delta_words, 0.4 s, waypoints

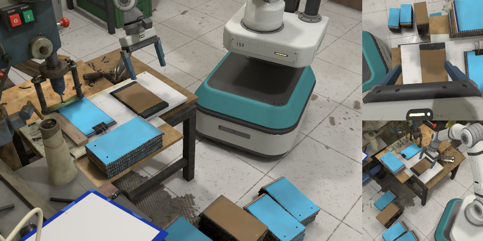R -106 664 1050, 28 91 -31, -74 -1 -68, 110. Camera 1183, 0 64 77, 100 0 0

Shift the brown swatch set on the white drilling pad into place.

R right 15 up 23 away 11 tipaway 0
